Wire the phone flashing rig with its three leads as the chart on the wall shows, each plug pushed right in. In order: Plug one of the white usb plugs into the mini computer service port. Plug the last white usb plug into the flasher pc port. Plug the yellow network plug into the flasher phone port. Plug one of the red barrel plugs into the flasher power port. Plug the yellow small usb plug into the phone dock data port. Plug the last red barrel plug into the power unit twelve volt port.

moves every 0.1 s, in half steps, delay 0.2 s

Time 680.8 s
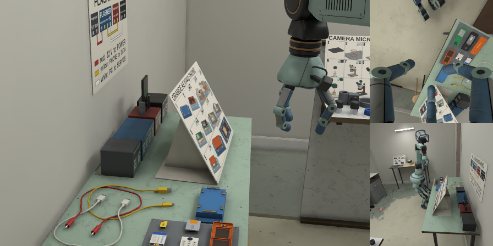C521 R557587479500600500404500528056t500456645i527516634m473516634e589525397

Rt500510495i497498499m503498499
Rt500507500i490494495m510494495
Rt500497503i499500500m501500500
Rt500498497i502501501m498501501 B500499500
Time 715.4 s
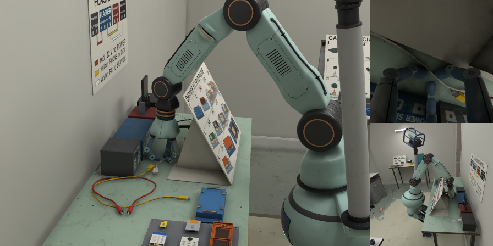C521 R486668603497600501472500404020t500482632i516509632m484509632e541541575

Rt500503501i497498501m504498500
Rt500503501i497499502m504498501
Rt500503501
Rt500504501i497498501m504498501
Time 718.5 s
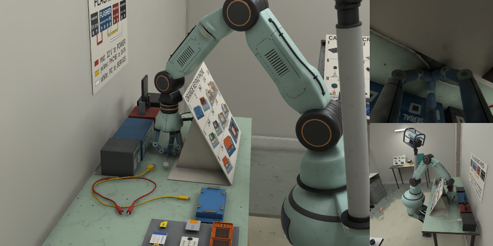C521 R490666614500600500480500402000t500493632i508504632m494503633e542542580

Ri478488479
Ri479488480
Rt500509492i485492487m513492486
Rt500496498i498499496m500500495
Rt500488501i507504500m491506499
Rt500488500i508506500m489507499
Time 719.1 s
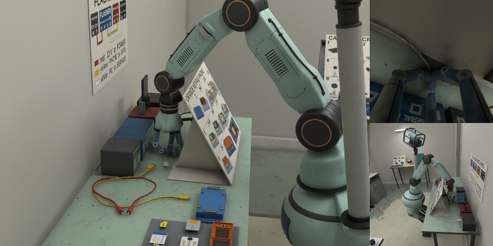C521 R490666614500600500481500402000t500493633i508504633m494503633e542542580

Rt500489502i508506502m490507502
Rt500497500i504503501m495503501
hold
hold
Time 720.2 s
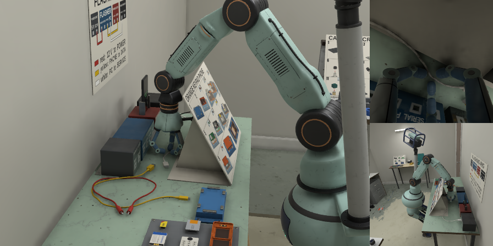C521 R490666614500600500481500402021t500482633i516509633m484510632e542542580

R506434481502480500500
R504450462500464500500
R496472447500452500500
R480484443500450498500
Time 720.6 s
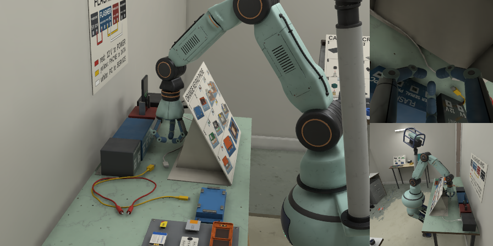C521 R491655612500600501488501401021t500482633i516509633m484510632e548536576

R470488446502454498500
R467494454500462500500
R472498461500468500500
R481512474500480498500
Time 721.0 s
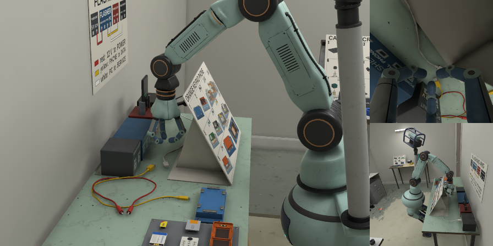C521 R486650599500600502527502404021t500482633i516509633m484510632e550534570

R490520485500488500500
R494514495
R498504500
R500500500
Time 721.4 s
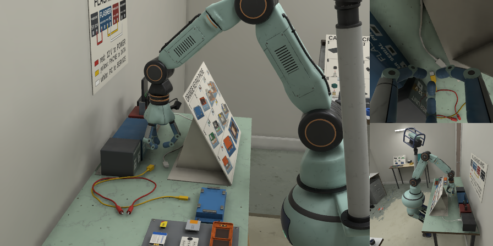C521 R483652594500600502540502408021t500482633i516509633m484510632e547535569

hold
R502504502
R505516509500498500500
R508530515500494500500
R510542517500492500500
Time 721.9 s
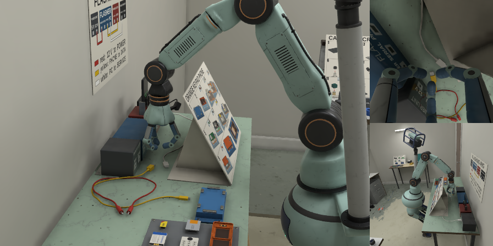C521 R483653594500600502540502409021t500482633i516509633m484510632e547536569

R512550517500492500500
R507544511
R504538504
R502528502
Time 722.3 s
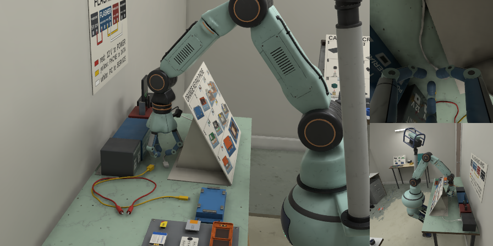C521 R485661597500600502545501411021t500482633i516509633m484510632e543538572

R500518502
R500510500
Rm500500501
Ri500500501
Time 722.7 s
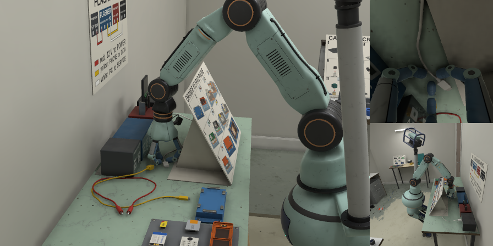C521 R485668598500600502545502411021t500482633i516509632m484510632e540541573

hold
Rt500504500i497498501m503498501
hold
Rt500504500i496498501m504498501
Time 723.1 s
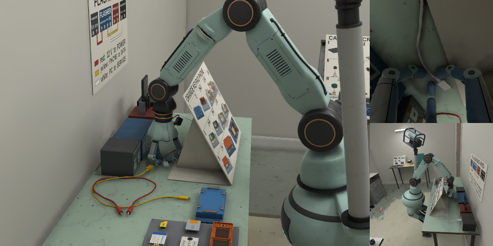C521 R485668598500600502545502411021t500482632i516509632m484509632e540541573

Rt500504501i496498501m504498501
Ri496498501
Rt500504501i496498501m504498501
Rt500504500i496498500m504498500
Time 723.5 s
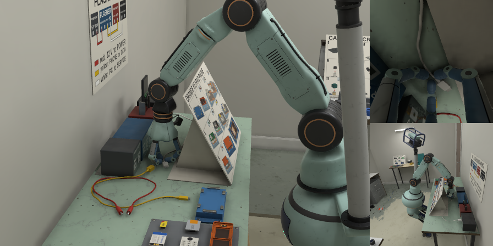C521 R485668598500600502545502411013t500486632i513507632m487507632e540541573

R500506500t500505500i496497500m504498500
Rt500505500i496497500m500500501
Rt500505500i500499500
Rt500506496i493495495m508496495
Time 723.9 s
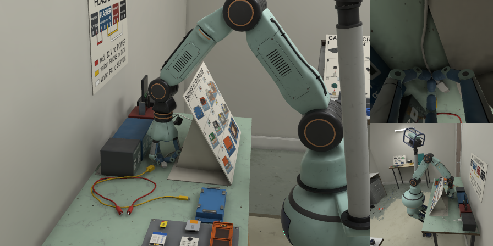C521 R485667598500600502545502411004t500491633i509506633m491505633e540541573

Rt500511491i485490487m516491487
Rt500516486i479486479m522488479
Rm520489481
Rt500514488i480488481
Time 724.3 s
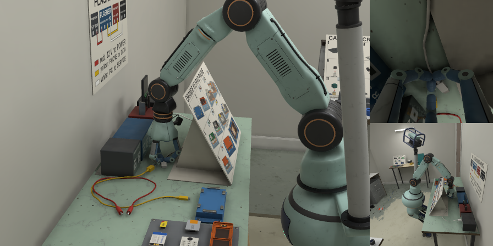C521 R485668598500600502545502411000t500493632i508506632m493503631e540541573

hold
hold
Ri481488482m518490483
hold
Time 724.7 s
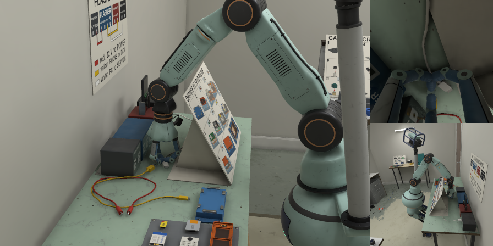C521 R485668598500600502545502411000t500494631i507505631m495503630e540541573

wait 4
R500498500
R500490500
R500480500t500513490i482489484m517490484
R500472500t500509493i486491489m513493489
R500468500t500506496i491494494m508495494
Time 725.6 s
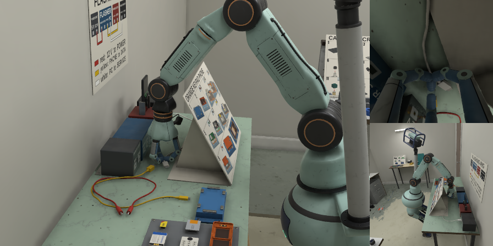C521 R485666598500600502545502411000t500494631i507505631m494503631e541541573

R500468500t500507495i489494492m510495493
R500478500i490494492
Rt500507495m509495493
hold
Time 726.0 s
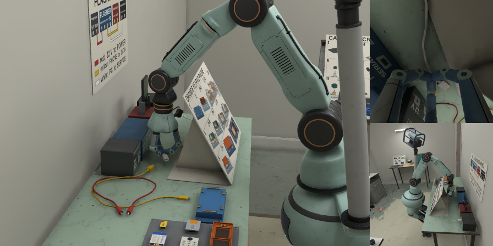C521 R485660598500600502545502411000t500494632i507504632m494503631e544538572

hold
Ri490494493
hold
hold
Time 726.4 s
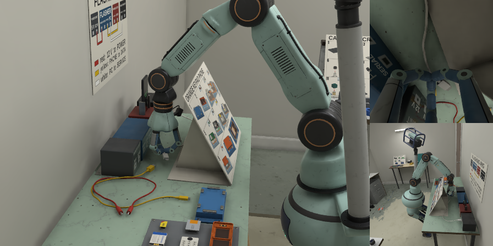C521 R485660598500600502545502411000t500494632i507504632m494503631e545538572

R501490508498510500500
R504480517498524502500
R507482527498540502500
R508490533496554502500
R510496539496562502500
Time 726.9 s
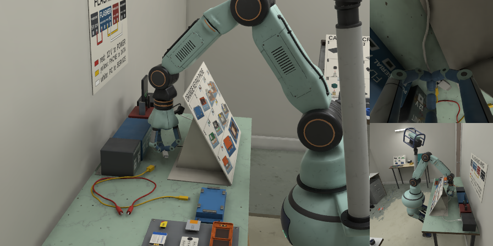C521 R486657600499600501538501407000t500494632i507504632m494503631e546537572

R509498541496562502500t500508494i488493491m511494491
R509500543496564502500t500510492i486492488m513493489
R509500541496564502500t500511491i484491486m515492487
R509500541496562500500t500511492i484491487m514492488
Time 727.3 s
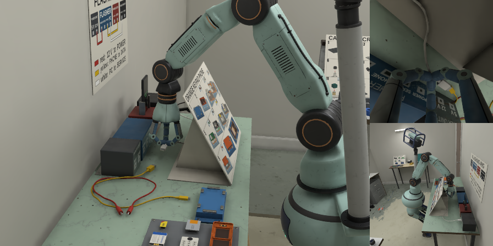C521 R487656607498600499501499400000t500494632i507504632m494503631e547537575

R509502541494562499500t500512491m515492487
R509504541494562499500t500513489i482490484m517491484
R509502541494564499500t500512491i483491487m515492487
R511504542494564499500t500513489i481490484m517491484
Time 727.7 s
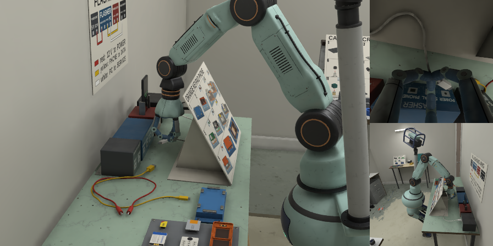C521 R489656617497600496449495414000t500494632i508504632m495502632e547538580

R509506543494564499500t500515488i480489482m518490482
R509506541494560499500t500515487i479488480m519489481
R508506539494558497500
R504510533494550497500t500515487
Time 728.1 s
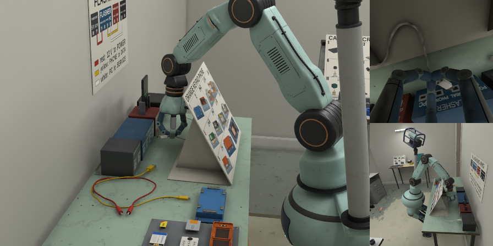C521 R491657626495600493415492448000t500494632i508504632m495503632e546541585

R501512526496540500500
R498516518498526500500t500514489i480490483m517490483
R492516513498516500500t500511492i484492488m513493488
R493510505498508500500t500507495i488494492m509495493
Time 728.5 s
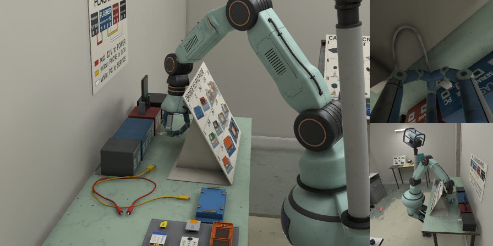C521 R492659633494599491402492480000t500494632i508504632m495503632e545543590

R498504502
hold
Rt500508494
R500500500502500498500
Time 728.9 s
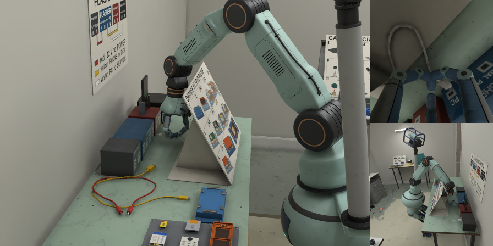C521 R491661635493599490401492492000t500493633i509503633m495503632e544545592

R498498500508502497500
R496496500517504494500
R498498502521504492500
R496498502521504492500
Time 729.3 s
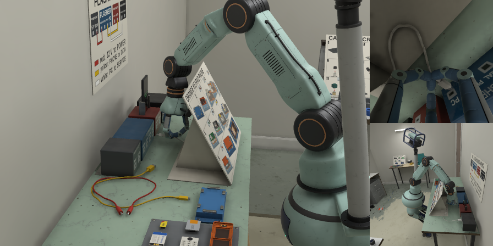C521 R491661635494599492401493492000t500493633i509503633m495503632e544545591

R496498502521504492500
R496498500523504493500
R498498500523504493500
R498498502521506492500m510495492
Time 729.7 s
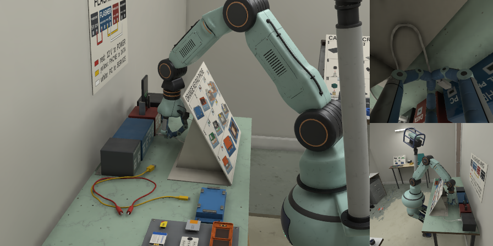C521 R491661636500600509400500495000t500493633i509503633m495503632e543544586

R496498502521506492500
R496500502521504494500
R494500501
R494502503504500498500
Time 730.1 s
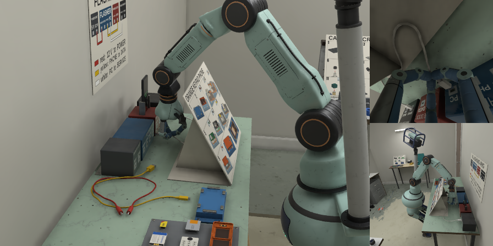C521 R490660637506597525400506499000t500493633i509503633m495503633e541543583

R493502505
R493502505
R493502505
R493502505
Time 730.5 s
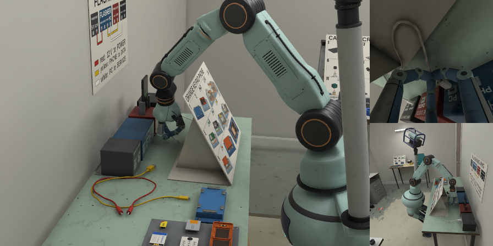C521 R489661637508595530400508500000t500493633i509503633m495503633e540544582

R494500503
R494500499
Rt500509493i486494490m511494491
R496500500t500511492i484493488m513493489
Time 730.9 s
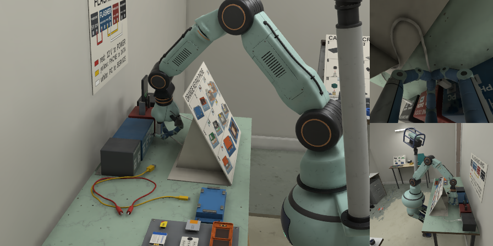C521 R488661638508595530400508500000t500493633i509503633m495503633e539545583

Rt500513490i482492485m515492486
Rt500514489i480491483m516491484
R496500500500502500500t500516487i477489480m519490481
R492500499500506500500t500517486i477489479m520489480
R488498501500512500500
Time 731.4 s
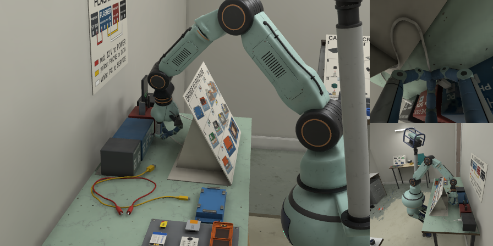C521 R487661638508595530400508500000t500493633i509503633m495502633e539545583

R486498500500522500500
R482498500500526502500
R480498500500516502500m520489479
R480498502t500518485i477489478
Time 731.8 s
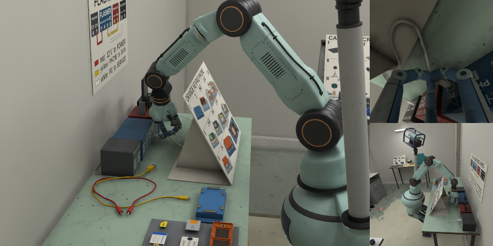C521 R486661638511595529401509510000t500493633i509502633m495502632e537547583

hold
hold
hold
R494500499
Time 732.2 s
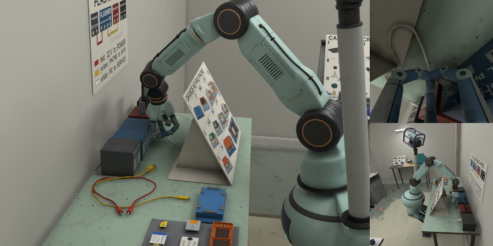C521 R485661638513595528402508517000t500492634i509502633m495501633e536548584

R498500500
R502500500
R504498498
R502498498
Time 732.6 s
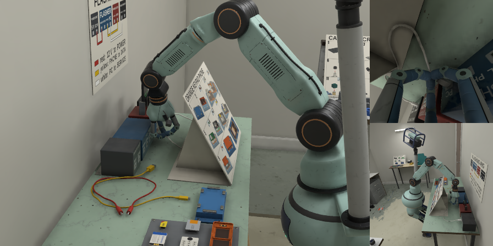C521 R485661638512595528402508517000t500493634i509502633m495501633e536548584

hold
Rt500515489i480491484m517491484
Rt500511492i485494489m512494489
Rt500510493i487495491m510495491
Ri486494490
Ri486494490
Rt500507494i489496492m507496493
Rt500499497i497500496m500501497
Rt500493499i503504498m493504499
Rt500491500i504505499m492505500
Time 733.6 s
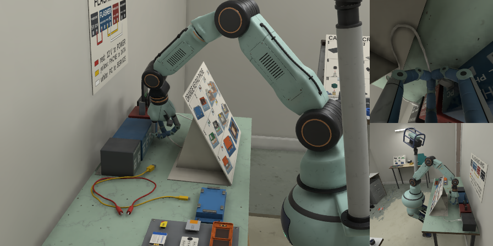C521 R486660638512595528402508517000t500493634i509503634m495503633e537547583

Rt500492500i504505500m492504501
Rt500496500m496502501
Rt500500499i501501500
Rt500501500
